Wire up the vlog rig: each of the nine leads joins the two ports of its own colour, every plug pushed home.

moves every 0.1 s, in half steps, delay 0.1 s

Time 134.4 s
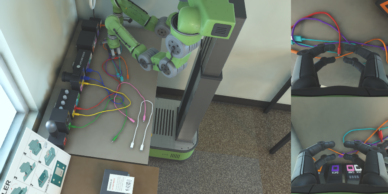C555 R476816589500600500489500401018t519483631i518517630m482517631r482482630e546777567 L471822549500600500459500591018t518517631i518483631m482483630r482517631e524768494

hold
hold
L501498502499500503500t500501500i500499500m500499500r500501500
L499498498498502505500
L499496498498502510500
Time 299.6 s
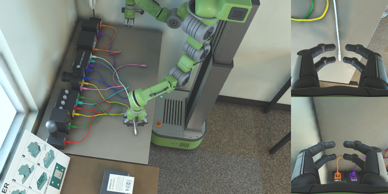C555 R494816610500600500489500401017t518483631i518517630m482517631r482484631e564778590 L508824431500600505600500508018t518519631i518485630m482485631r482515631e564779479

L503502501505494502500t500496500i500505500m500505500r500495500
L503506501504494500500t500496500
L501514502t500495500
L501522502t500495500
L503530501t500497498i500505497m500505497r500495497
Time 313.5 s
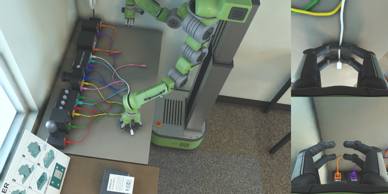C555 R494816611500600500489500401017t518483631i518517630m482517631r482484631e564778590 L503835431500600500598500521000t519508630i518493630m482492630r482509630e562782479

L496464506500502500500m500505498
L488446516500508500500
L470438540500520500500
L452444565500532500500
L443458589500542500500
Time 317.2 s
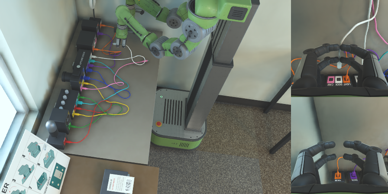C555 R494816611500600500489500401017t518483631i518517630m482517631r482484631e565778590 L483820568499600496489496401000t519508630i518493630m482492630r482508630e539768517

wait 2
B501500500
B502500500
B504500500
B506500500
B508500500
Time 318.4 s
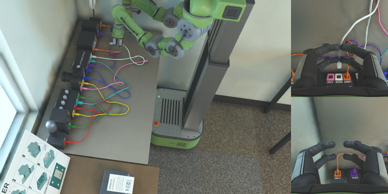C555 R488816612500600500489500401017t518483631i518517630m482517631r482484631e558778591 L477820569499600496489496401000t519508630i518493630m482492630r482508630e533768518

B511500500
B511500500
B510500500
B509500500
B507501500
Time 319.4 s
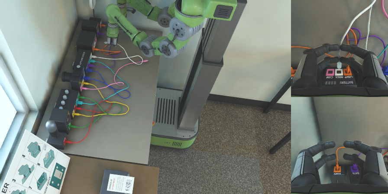C555 R481816612500600500488500401017t518483631i518517630m482517631r482484631e551778591 L470820569499600496489496401000t519508630i518493630m482492630r482508630e526768519

B504500500
B506500500
L499500498 B507500500
B506500500
hold
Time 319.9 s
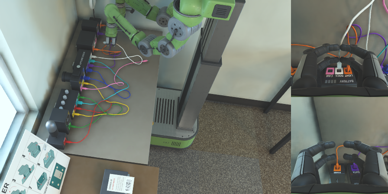C555 R478816613500600500489500401017t518483631i518517630m482517631r482484631e548778592 L467820570499600496489496401000t519508630i518493630m482492630r482508630e523768519

hold
hold
hold
L495498498
L484498498
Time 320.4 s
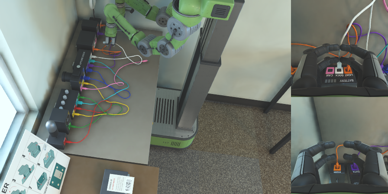C555 R478816612500600500488500401017t518483631i518517630m482517631r482484631e548778592 L467820570499600496489496401000t519508630i518493630m482492630r482508630e523768519

L476504500
L474512501501500502500
L479526498
L488534499
L497534497
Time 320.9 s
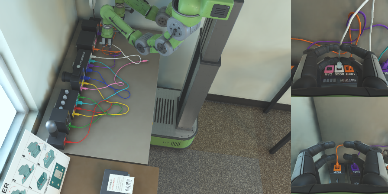C555 R478816613500600500488500401017t518483631i518517630m482517631r482484631e548778592 L461825570499600496489496401000t519508630i518493630m482492630r482508630e519767521

L499522498
L503512497
hold
hold
L502498499
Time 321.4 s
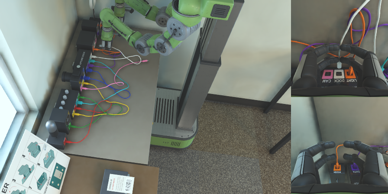C555 R478816613500600500488500401017t518483631i518517630m482517631r482484631e548778592 L461828570498600496489496401000t519508630i518493630m482492630r482508630e519768520

hold
hold
L493498499503502501500
L484498498
L479500498503502503500
L480500500
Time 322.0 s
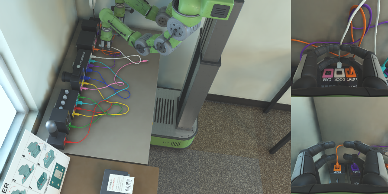C555 R478816613500600500488500401017t518483631i518517630m482517631r482484631e548778592 L459828570498600498488497401000t519508630i518493630m482492630r482508630e518767521

L483498501
L485496500
L487498499
L487498499
L488498499
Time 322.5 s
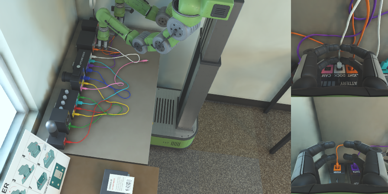C555 R478816613500600500488500401017t518483631i518517630m482517631r482484631e548778592 L454828571497600498488498401000t519508630i518493630m482492630r482508630e515765522

L487494499
L485496500
L483496501t500496498i500506497m500506497r500494497
Li500507496m500507496r500493496
Lt500495498i500508496m500508496r500492496
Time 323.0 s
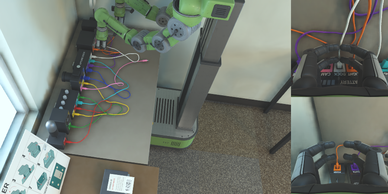C555 R478816612500600500488500401017t518483631i518517630m482517631r482484631e548778592 L453828571498600498488498401000t519508630i518493630m482492630r482509630e513764523

Lt500494497i500509495m500508495r500491495
Li500510495m500509495
Lt500494496i500510494r500490494
L496494500t500498497i500505496m500505496r500494496
L501496497t500504499i500497499m500497499r500502499
L502494499t500508500i500491500m500492500r500507500
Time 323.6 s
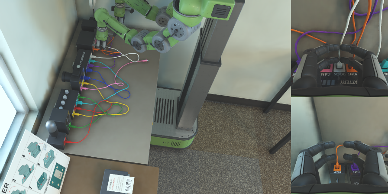C555 R478816612500600500488500401017t518483631i518517630m482517631r482484631e548778592 L453828571497600498488498401000t519509630i518493630m482492630r482509630e514764522

L500492500t500509501i500490501m500491501r500508501
L502488499t500506501i500492501m500492501r500508501
L504480498500502500500i500497501m500497501
L508468494500508500500i500499500r500501500
L517462490500518500500t500499500
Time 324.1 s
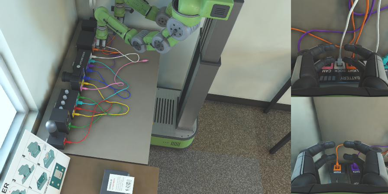C555 R478816613500600500488500401017t518483631i518517630m482517631r482484631e548778592 L453824571497600499486498401018t519517631i518483631m482483631r482518631e514764522

L535468480502540499500t500499500
L551480471502564499500
L562490463499582498500
L567496464499590498500
L567500464499592498500
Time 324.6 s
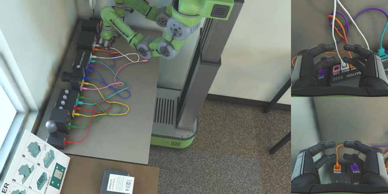C555 R478816612500600500488500401017t518483631i518517630m482517631r482484631e548778592 L465819564497600501435499424017t519516631i518483631m482483631r482517631e525770514

L565500464497592499500
L564500467497592499500
L565500469499592498500
L563500470499594498500
L563500474497594499500
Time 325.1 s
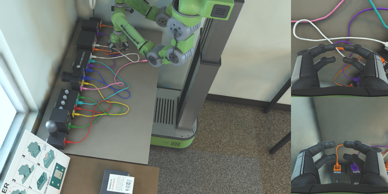C555 R478816612500600500488500401017t518483631i518517630m482517631r482484631e548778592 L482819556499600502400499495017t519516631i518483631m482483631r482517631e538773504

L562500477497592499500
L563500479497592499500
L564500480499592498500
L564500482499592498500
L568502485500592500500
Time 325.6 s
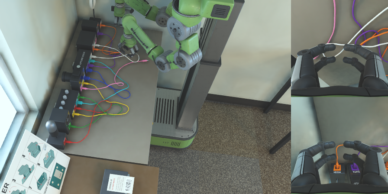C555 R478816612500600500488500401017t518483631i518517630m482517631r482484631e548778592 L497819551500600501428499570017t519516631i518483631m482483631r482517631e549772495

L566508486498590501500
L560522486498574501500
L552532488500554500500
L534530493500532500500
L518522496
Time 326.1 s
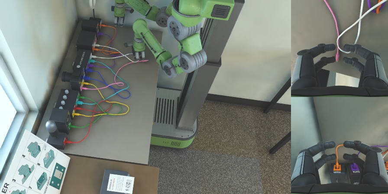C555 R478816612500600500488500401017t518483631i518517630m482517631r482484631e548778592 L511824548500600500477500597017t519516631i518483631m482483631r482517631e556772487

L506510499
hold
hold
hold
L502504499
L502510499502502499500
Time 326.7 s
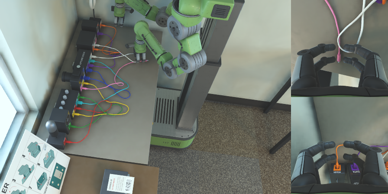C555 R478816612500600500488500401017t518483631i518517630m482517631r482484631e548778592 L512826548500600500479500598017t519516631i518483631m482483631r482517631e557773486

L502518499
L502526499500504500500
L502530499
L502530499
L502524499
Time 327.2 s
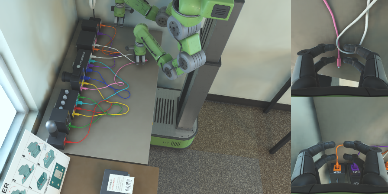C555 R478816612500600500488500401017t518483631i518517630m482517631r482484631e548778592 L512832548500600500481500598017t519516631i518483631m482483631r482517631e557774486

L502514499
L502506499
hold
hold
Lt500496500i500505500m500505500r500495500
L502504499
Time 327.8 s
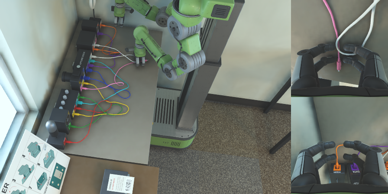C555 R478816612500600500488500401017t518483631i518517630m482517631r482484631e548778592 L512835548500600500481500598015t519515630i518484630m482484631r482516630e557775486

Lt500496500m500505500r500495500
Lt500497500i500505500m500505500r500495500
Lt500497500m500505500r500495500
Lt500497500i500504500
Lt500497501i500504501m500499501r500500501
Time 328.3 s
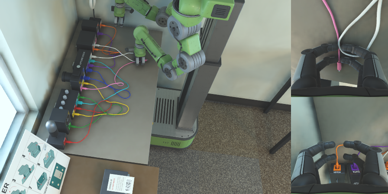C555 R478816612500600500488500401017t518483631i518517630m482517631r482484631e548778592 L512835548500600500481500598003t519510630i518490630m482491630r482509630e557775486

Lt500496500i500504500r500501500
Lt500496500i500505500m500499500
Lt500496500i500505500
Lt500500499i500501500m500501500r500499500
Lt500492494i500514491m500514492r500486492
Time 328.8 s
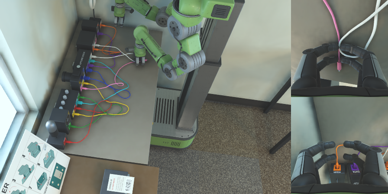C555 R478816612500600500488500401017t518483631i518517630m482517631r482484631e548778592 L512835548500600500481500598000t519508631i518491631m482490631r482510630e557775486

Lt500484487i500525480m500525481r500475481
L502502499t500479482i500531472m500530473r500470473
L502496499t500479483m500529475r500471475
L502488499t500481485i500529475m500527478r500473478
L502478499t500483488i500526480m500524482r500476482
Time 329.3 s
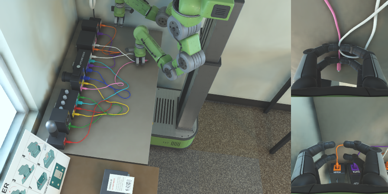C555 R478816612500600500488500401017t518483631i518517630m482517631r482484631e548778592 L512834548500600500481500598000t519507629i518492630m482493629r482507628e557775486

L501470497t500486490i500522484m500520486r500480486
L502472499t500490494i500517489m500515491r500485491
L502480499t500492495i500514492m500511493r500489493
L502490499t500494497i500510495m500508496r500492496
Lt500497498i500506497m500504498r500496498
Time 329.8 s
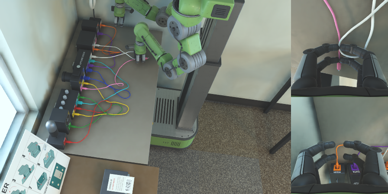C555 R478816612500600500488500401017t518483631i518517630m482517631r482484631e548778592 L512829548500600500481500598000t519507630i518492630m482492630r482507629e557773486

hold
hold
hold
Lt500485503i500502504
Lt500502509i500489507
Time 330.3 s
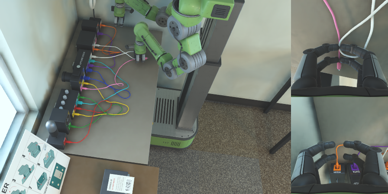C555 R478816612500600500488500401017t518483631i518517630m482517631r482484631e548778592 L512829548500600500481500598000t519508631i518492631m482492630r482508630e557773486

Lt500516509i500489507
Lt500520506i500489506
Li500492505
Li500493505
Li500493504
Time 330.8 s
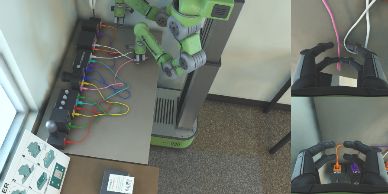C555 R478816612500600500488500401017t518483631i518517630m482517631r482484631e548778592 L512829548500600500481500598031t519523642i518476643m482492630r482508630e557773486

Li500493504
hold
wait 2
Lt500505499i500512501
Lt500487497
Lt500482497i500513501
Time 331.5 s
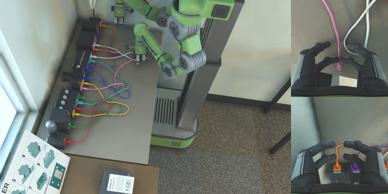C555 R478816612500600500488500401017t518483631i518517630m482517631r482484631e548778592 L512829548500600500481500598035t519525642i518474647m482492630r482508630e557773486

Li500512499
hold
hold
hold
Lt500501501
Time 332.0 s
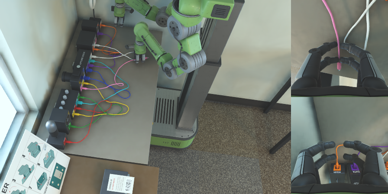C555 R478816612500600500488500401017t518483631i518517630m482517631r482484631e548778592 L512829548500600500481500598002t519507640i518489647m482492630r482508630e557773486

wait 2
L502492499
L502482499500498500500
L496466502500492500500
L490458502502484499500
L475462507502462499500
